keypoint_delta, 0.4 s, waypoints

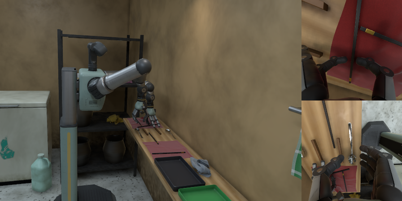R -42 578 1813, -1 100 0, -95 -1 -31, 40, tips 0 -29 145, 23 28 147, 0 28 147, -23 28 147. L 35 682 2018, 5 100 -8, -54 9 84, 19, tips 0 19 129, 23 -103 129, 0 -18 130, -23 -103 129. Base. Camera 691, 1 23 97, 100 -6 0

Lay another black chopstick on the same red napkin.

R500500500504500502496500499t500499501i500500500m500500500r500500500 L499508501t500500500i500500500m500500500r500501500 B500500500
